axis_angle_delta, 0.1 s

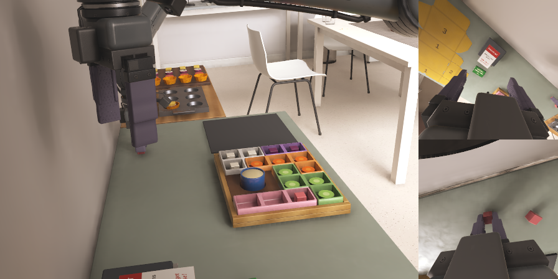R 270 -429 23, 0 0 -100, -33 -94 0, 20. L 394 187 337, 5 4 -100, 22 -98 -3, 94. Base. Camera 462 658 517, -32 -86 -41, -93 37 -7

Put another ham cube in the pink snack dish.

right position: 0.0 0.0 1.0; gripper: 1.8
base: 0.0 0.0 0.0
